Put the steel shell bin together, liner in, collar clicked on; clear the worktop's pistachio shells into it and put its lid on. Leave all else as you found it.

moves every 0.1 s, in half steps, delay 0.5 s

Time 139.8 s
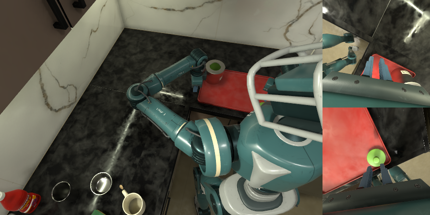C557 R623712387500600499584500446024e695636377 L530704404500600501505499600017e472654362

L422512412500516500500
L413512425497516501500
L405512436499516502500
L400512432500516500500
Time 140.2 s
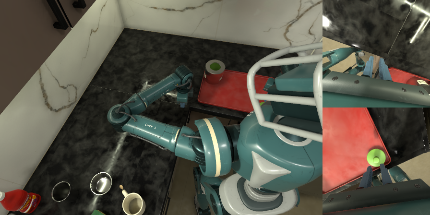C557 R623712387500600499584500446024e695636377 L513707383500600501517499599017e456655339

L402512419500516500500e530480353
L410512405499516502500
L419510396501516503500
L432510389501514503500
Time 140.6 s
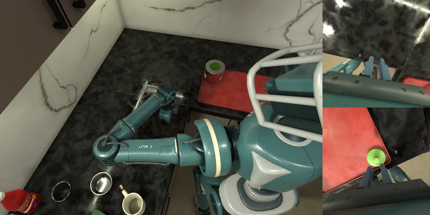C557 R623712387500600499584500446024e695636377 L495709365500600500529500596017e450652308

L444512387500514500500e586480387
L451512391499516502500e588486406
L448512396499516502500e582488426
L439510402499516502500e572490445
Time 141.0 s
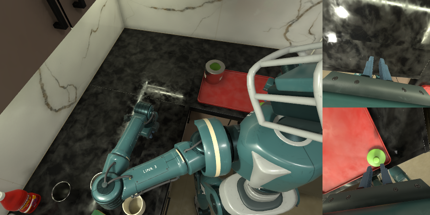C557 R623712387500600499584500446024e694635377 L474712345500600500540500592017e456648276

L427512407499516502500e554494463
L425512411499516502500e542500472
L429510415499516502500e524484488
L445508433499512502500e511462501
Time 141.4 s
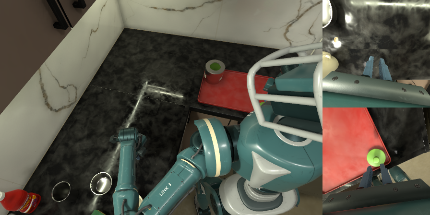C557 R623712387500600499584500446024e695636377 L462715321500600500550500586017e475643251

L462504453499508502500e500460509
L479502475e499478506
hold
hold
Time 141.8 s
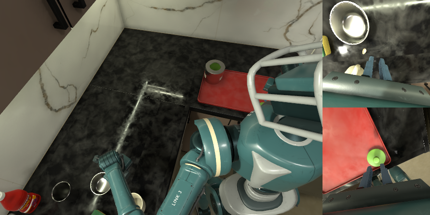C557 R623712387500600500584500446024e694635377 L446717300500600500560500580017e488642241

hold
hold
L500500500
L503512504500496500507
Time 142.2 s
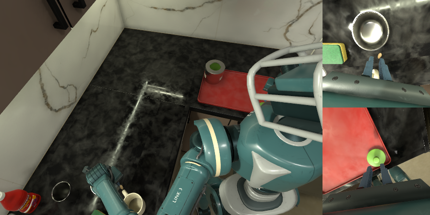C557 R623712387500600500584500446024e694636377 L439718291500600500564500577017e489635242

L509536509500486500500
L512550511501482498500
L509552509501482498500e476498515
L506544505500486500500e474486520
L504530502e480486517
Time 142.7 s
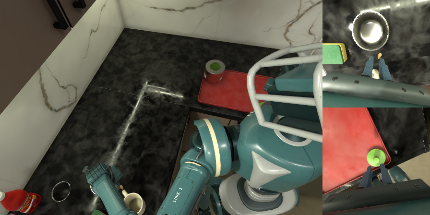C557 R623712387500600500584500446024e694636377 L439718291500600500564500577017e489635242

L500516500e487492511
hold
hold
hold
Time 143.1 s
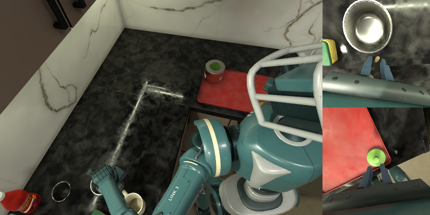C557 R623712387500600500584500446024e694636377 L441728293500600500555500584024e486636244

L500500500500500500497
L500498500
L500496500503500499497
hold
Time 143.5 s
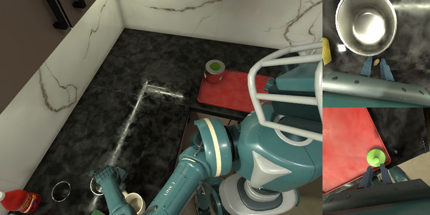C557 R623712387500600500584500446024e694635377 L442731293500600500553500585024e483634246

L500498500500500500497
hold
L500500500500500500497
hold
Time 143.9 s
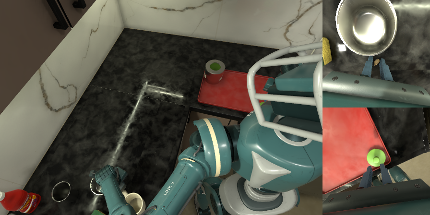C557 R623712387500600500584500446024e694635377 L442731293500600500552500585018e483634246

L500500500500500500497
hold
hold
L503470504500500500496
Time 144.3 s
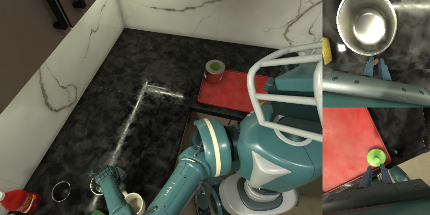C557 R623712387500600500584500446024e694635377 L442731293500600500552500585013e483634246

L510440512500500500509
L532432537e517476498
L554442565
L569462584
L575478594
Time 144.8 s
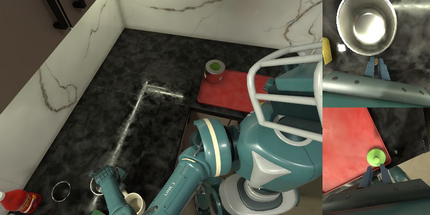C557 R623712387500600500584500446024e694635377 L442730293500600500552500585011e483634246

L569486597e446508542
L561490600501500498500e433522550
L552492607e420530571
L549492614499500497500e412540589
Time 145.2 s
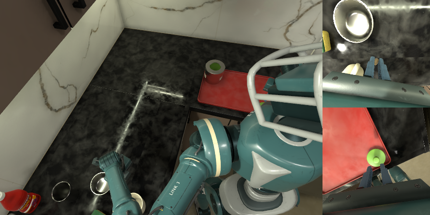C557 R623712387500600500584500446024e694635377 L450716304499600500552500585012e486628246

L558492617e415550606
L572490612e425560621
L586490604
L596490593
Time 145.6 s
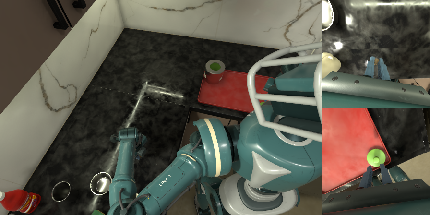C557 R623712387500600500584500446024e694635377 L464713326499600500552500585012e475628255

L601492578
L604492568
L595490573
L585490583e526552645
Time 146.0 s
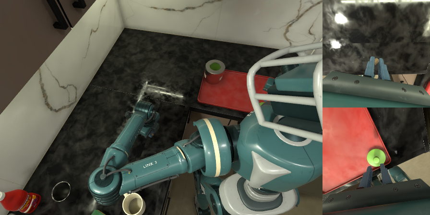C557 R623712387500600500584500446024e694635377 L479711352500600500552500585012e456639278

L580492589498502499500e543536642
L579492596500502500500e554530633
L579492596
L579490596
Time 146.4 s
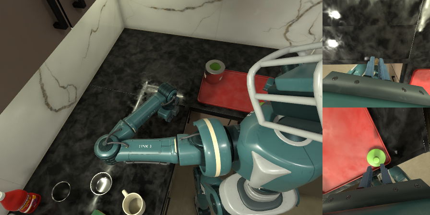C557 R623712387500600500584500446024e694635377 L501709369500600500552500585012e450655310

L576490596
L578490597
L578492597
L578492597
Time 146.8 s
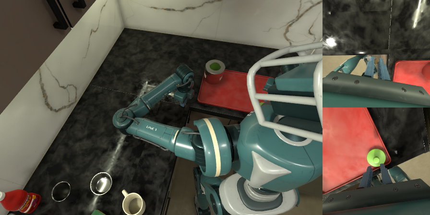C557 R623712387500600500584500446024e694635377 L519707390500600500552501585012e458665341

L575490598
L575490598
L576492596
L571492592
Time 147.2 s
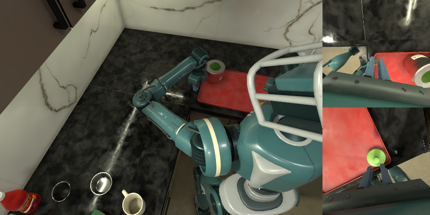C557 R623712387500600500584500446024e694635377 L536705411500600499552501585012e476666364

L556492575
L537494554504500500500
L516498529
L503502511
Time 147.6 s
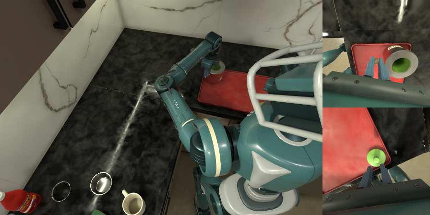C557 R623712387500600500584500446024e694635377 L553703432500600499552501585012e498662379

hold
L500500500
L500504500
L498528499
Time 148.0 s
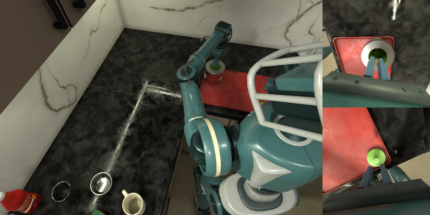C557 R623712387500600500584500446024e694635377 L564701446499600500552501585012e520656385

L498556499
L498570499
L500572500
L500562500
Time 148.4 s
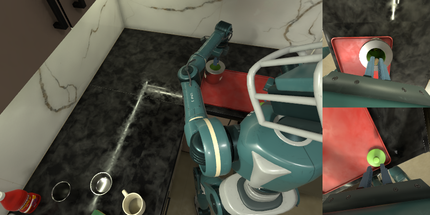C557 R623712387500600500584500446024e694635377 L564701446500600500552500585012e522656385

L502546501
L500526500
hold
hold
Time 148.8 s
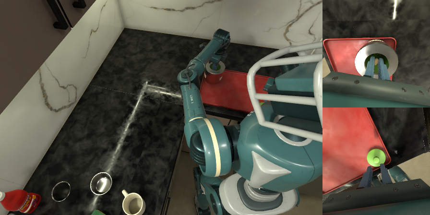C557 R623712387500600500584500446024e694635377 L564714446500600500552500585012e521661384

hold
L500498500500500500510
L500500500500500500505
L500500500
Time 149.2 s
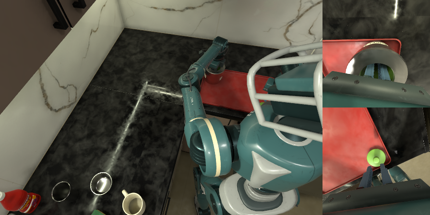C557 R623712387500600500584500446024e694635377 L564722446500600500552500585012e522666384

hold
hold
hold
hold
hold
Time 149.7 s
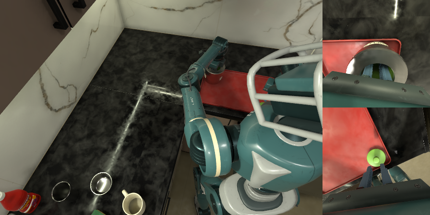C557 R623712387500600500584500446024e694635377 L564722446500600500552500585017e522666384

hold
hold
R500500500500500500520 L500470500
L500438500
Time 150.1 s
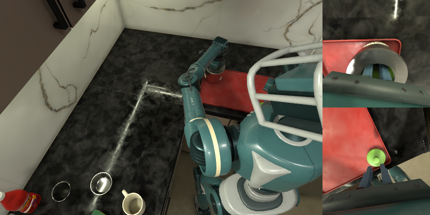C557 R623712387500600500584500446024e694635377 L564722446500600500552500585017e522666384

L500420500
L496418498
L481418490
R500504500 L463424476
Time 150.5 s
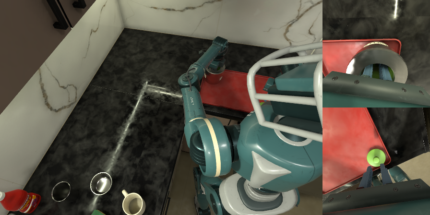C557 R623712387500600500584500446024e694635377 L564722446500600500552500585017e522666384

R502520501 L431444459
R505540503 L409464445
R504548505 L397484439e383498461
R503548504 L395494438e387498449
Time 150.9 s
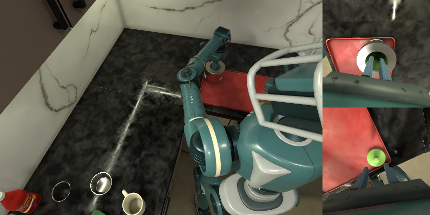C557 R623712387500600500584500446044e694635377 L564706446500600501552500585017e521658385

R500544500 L394498435e393488441
R500536500 L394500435e400488432
R500520500 L393500437
L395500438
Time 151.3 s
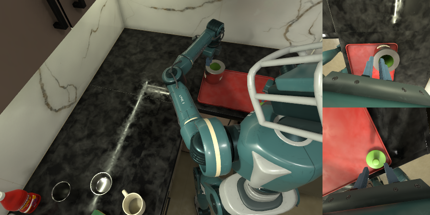C557 R623717388500600499584500446044e694638378 L550693438500600501552499585017e503654381

L398498440
L405498443
L424500455
L446500469
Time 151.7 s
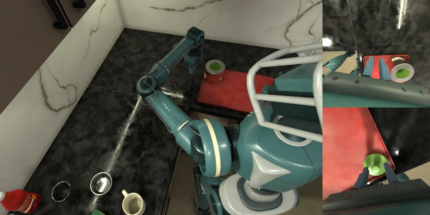C557 R624726388500600499584500446044e693642380 L527691424500600501552499585017e478652368

L473500483
hold
hold
hold
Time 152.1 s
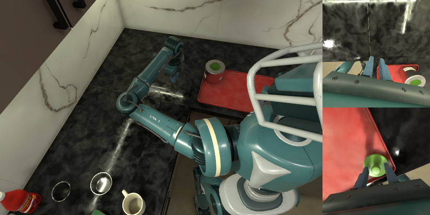C557 R624727388500600499584500446044e693642380 L504691411500600501552499585017e462653350

R500500500500500500472
hold
hold
hold
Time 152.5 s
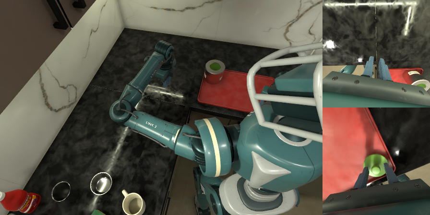C557 R624727388500600499584500446044e693642380 L497691406500600501552499585017e458653344

hold
hold
hold
hold
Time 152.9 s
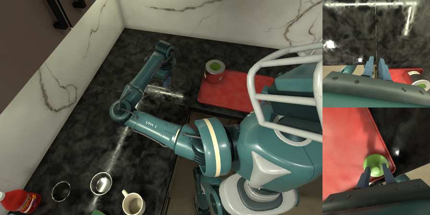C557 R624727388500600499584500446030e693642380 L497691407500600501552500585017e458653344

R499468502
R495434506500502500500
R474420524500506500500
R448424547500508500500e456456529
R428440568498508499500e428458546 L497500501498500499500
